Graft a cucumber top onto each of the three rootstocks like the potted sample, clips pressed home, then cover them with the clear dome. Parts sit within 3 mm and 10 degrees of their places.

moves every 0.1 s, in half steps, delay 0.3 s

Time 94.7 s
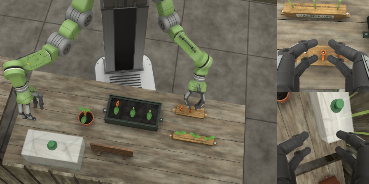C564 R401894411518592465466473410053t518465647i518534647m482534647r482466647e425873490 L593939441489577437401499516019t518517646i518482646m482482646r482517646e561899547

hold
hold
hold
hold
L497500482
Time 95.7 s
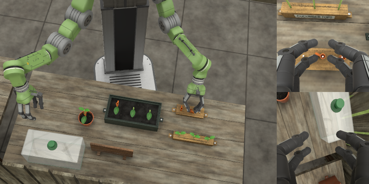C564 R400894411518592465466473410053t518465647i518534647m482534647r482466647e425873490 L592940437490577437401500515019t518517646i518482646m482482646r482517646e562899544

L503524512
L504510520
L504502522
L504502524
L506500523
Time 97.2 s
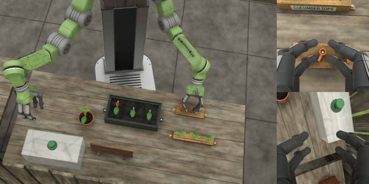C564 R400894411518592465466473410053t518465647i518534647m482534647r482466647e425873490 L592947440490577436401500515019t518517646i518482646m482482646r482517646e561900547

Lt500496500i500504500m500504500r500495500
Lm500504500
Lt500496500i500504500m500504500r500495500
Lt500496500i500504500m500504500r500495500
Lt500496500i500504500m500504500r500495500
Lt500496500i500504500m500504500r500495500
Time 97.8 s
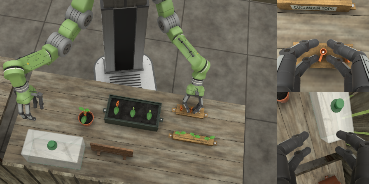C564 R400894411518592465466473410053t518465647i518534647m482534647r482466647e425873490 L593947440490577437401500515013t518514646i518485646m482485646r482514647e561900547

Lt500496500i500504500m500505500r500495500
Lt500496500i500504500m500500501r500499500
Lt500496501i500504501m500499500
Lt500499500i500502500m500502499r500498499
Lt500494497i500511495m500514494r500486494
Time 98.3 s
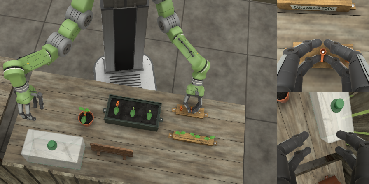C564 R400894411518592465466473410053t518465647i518534647m482534647r482466647e425873490 L593947440490577437401500515002t518508646i518490646m482490647r482509647e561900547

Lt500483489i500526483m500529484r500471483
Lt500479487i500530480m500533480r500467479
Lt500487492i500520488m500524487r500476486
Lt500495497i500510495m500514494r500486493
L502494502t500502500i500500499m500505498r500494498
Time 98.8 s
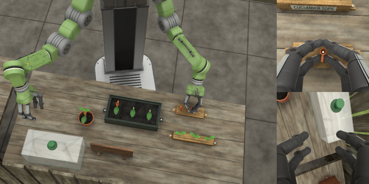C564 R400894411518592465466473410053t518465647i518534647m482534647r482466647e425873490 L592947440490577437401500515000t518505646i518494646m482491646r482507647e561900547

L502476502r500494498
L500452502
L496430504
L488418505t500488494i500517491m500522489r500477488
L463424507t500477485i500532478m500536475r500463474
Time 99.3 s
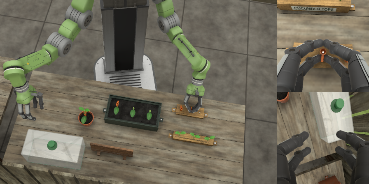C564 R400894411518592465466473410053t518465647i518534647m482534647r482466647e425873490 L593945440490577436401500515000t518507646i518493645m482491647r482508647e561900547

L433440509t500475483i500535474m500541470r500459469
L409464515t500482488i500526483m500533479r500467478
L394480516t500489493i500517490m500524487r500475486
L388488517t500497497i500508496m500515493r500484492
L388490515t500504501i500497501m500505498r500494498
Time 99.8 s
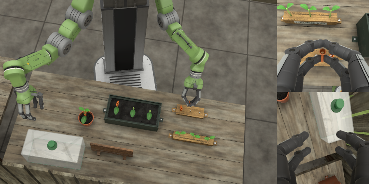C564 R401894411518592465466473410053t518465647i518534647m482534647r482466647e425873490 L585927441490577436401500515000t518505644i518495644m482492646r482506646e559896549

L388490515i500496502r500495498
L390490517i500496501m500506498
L390490517t500495497i500506497m500514494r500487493
L390490517500502500500t500482491i500524486m500530483r500470482
L390490517t500473482i500537472m500542468r500458467
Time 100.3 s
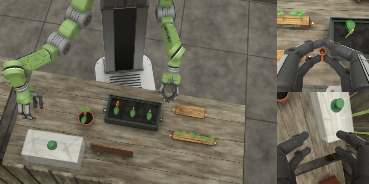C564 R400894411518592465466473410053t518465647i518534647m482534647r482466647e425873490 L555923445491577436401500515000t518508645i518493645m482490647r482507647e556895559

L394490516t500476485i500533476m500540471r500460470
L411490513t500484490i500525484m500533479r500467478
L435494511t500491494i500516491m500524487r500475486
L467496507t500497498i500507497m500516493r500484492
Lt500504501i500497502m500506498r500494498
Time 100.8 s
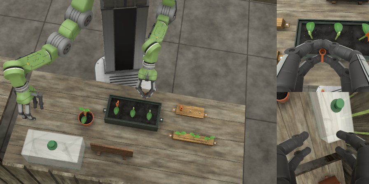C564 R400894411518592465466473410053t518465647i518534647m482534647r482466647e425873490 L526921448491577436401501515000t518504643i518495643m482492646r482506646e557894558

Lt500504501i500495502m500505498r500495498
hold
Lt500495498i500507496m500515493r500484493
Lt500481490i500526484m500531481r500468480
Lt500472482i500538471m500543467r500457465
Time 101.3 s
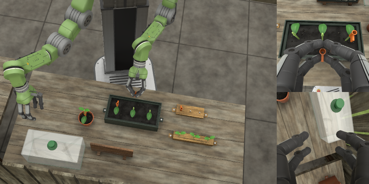C564 R400894411518592465466473410053t518465647i518534647m482534647r482466647e425873490 L517920449490577437401501516000t518509644i518493645m482491647r482508647e556893556

Lt500478486i500530478m500539472r500461471
Lt500485491i500522486m500532481r500469480
Lt500492496i500513493m500523488r500477488
L501500492t500499499i500504498m500514494r500486493
L496500470t500505502i500495502m500505498r500495498
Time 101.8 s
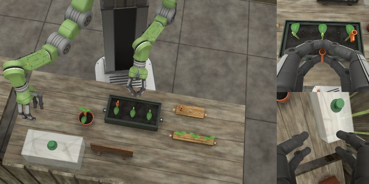C564 R400894411518592465466473410053t518465647i518534647m482534647r482466647e425873490 L517920449490577437401500516000t518505642i518495643m482492646r482506646e556893556

L492500451t500505501i500495502
L491504443i500496502
L494508449t500492496i500511494m500519491r500481490
L497510468498500502500t500479489i500529482m500534479r500466478
L499510486t500472482i500538471m500544466r500457465
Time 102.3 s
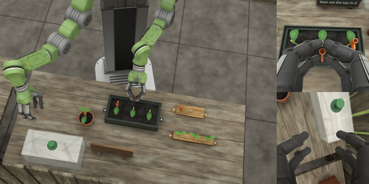C564 R400894411518592465466473410053t518465647i518534647m482534647r482466647e425873490 L516920442490577437401500516003t518510644i518491645m482490647r482507647e554893551

L502514498t500479488i500529480m500538473r500462472
L502514502t500486492i500521487m500531481r500469480
L502516502t500493496i500512494m500522488r500478488
L500514502t500500499i500503499m500513494r500487494
Lt500505502i500495503m500505498r500495498
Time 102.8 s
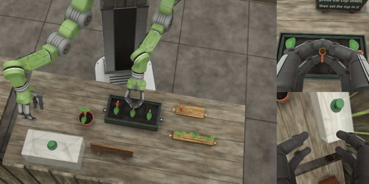C564 R400894411518592465466473410053t518465647i518534647m482534647r482466647e425873490 L515924435490576436401500516000t518505642i518495642m482492646r482506646e551894544

Lt500505502i500495503
hold
L502500502t500492496i500511494m500519491r500481491
Lt500478488i500529481m500534479r500466478
Lt500471482i500537471m500544467r500457466
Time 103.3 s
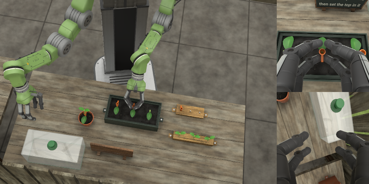C564 R400894411518592465466473410053t518465647i518534647m482534647r482466647e425873490 L515926435490576436401500516003t518510644i518491645m482491647r482507647e552894545

Lt500479488i500528480m500538474r500463473
Lt500485491i500523485m500533479r500468478
Lt500492494i500516491m500525485r500475485
Lt500505500i500499500m500509495r500493495
Lt500515503i500485504m500495500r500507500
Lt500516504i500482505m500492501r500510501
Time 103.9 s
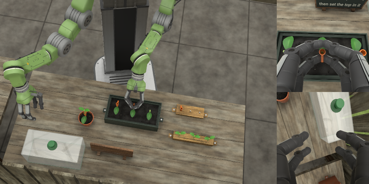C564 R400894411518592465466473410053t518465647i518534647m482534647r482466647e425873490 L515926435490576436401500516000t518505642i518495643m482492646r482506646e552894545

Lt500511503i500486504m500491501r500510501
L502496502t500503501i500494501m500494500r500506500
L504476502t500498500i500500501m500498500r500502500
L506456498i500502500m500501500
L515462487t500497500r500499500
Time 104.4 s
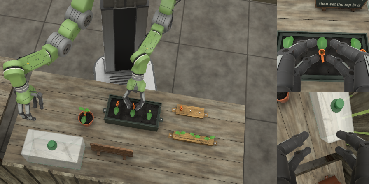C564 R400894411518592465466473410053t518465647i518534647m482534647r482466647e425873490 L515927435490576436401500516025t518521646i518480647m482484647r482516647e551894545

L524484478i500502499m500501500
L522502482
L511508491t500499501i500502500
L502514500
L500520504i500501500
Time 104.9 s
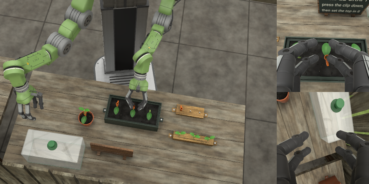C564 R400894411518592465466473410053t518465647i518534647m482534647r482466647e425873490 L518920432490576436401500516020t518518646i518482647m482484647r482516647e551893542

L502528504t500499500
L504534504i500501500
L504534504t500499500i500501500r500503502
L506534504r500504503
Lr500506504
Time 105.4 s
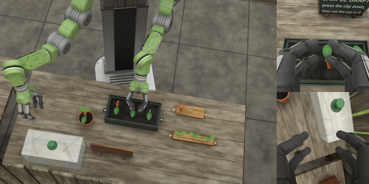C564 R400894412518592465466473410053t518465647i518534647m482534647r482466647e425873490 L518922431489575435401499516018t518517647i518483647m482484647r482514645e551893542

L508530505r500507505
L508510505r500508506
L507490507r500509506
L495486516r500509505
L480492528
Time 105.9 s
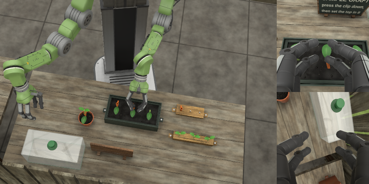C564 R400894411518592465466473410053t518465647i518534647m482534647r482466647e425873490 L518922431488575435401498516016t518516647i518484647m482484647r482512643e551893542

L482510529
L491524515r500500499
L500528504r500496498
L502528500r500496497
L504518500r500497498
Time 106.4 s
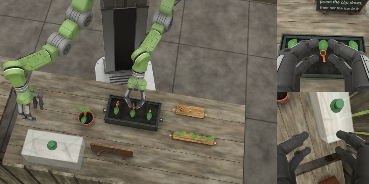C564 R400894411518592465466473410053t518465647i518534647m482534647r482466647e425873490 L515922435490576436401500516016t518516647i518484647m482484647r482521650e551893544

hold
hold
hold
hold
hold
